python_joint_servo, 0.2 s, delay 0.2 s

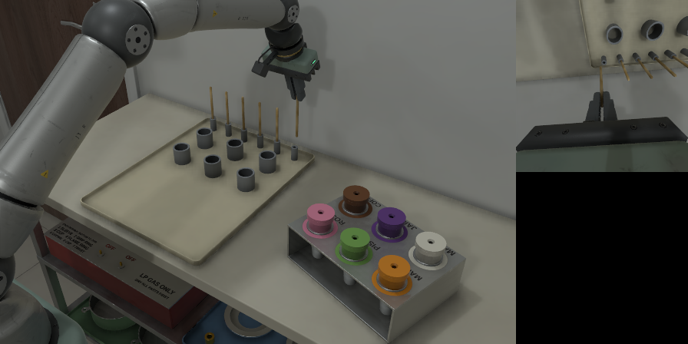R joints 3 47 -4 59 6 55 -8, 773 -60 185, 34 0 -94, -1 100 0, 4. Torso joints 507. Base. Camera -154 -628 735, 66 49 -57, 58 -81 -2
arm.servo_j([0.057, 0.813, -0.069, 1.021, 0.099, 0.963, -0.144])
arm.gripper.move(0.004)
torso.move(0.507)
base.move(0.000, 0.000, 0.000)

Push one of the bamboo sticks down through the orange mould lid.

arm.servo_j([0.183, 0.650, -0.047, 1.230, 0.127, 0.926, -0.280])
arm.gripper.move(0.000)
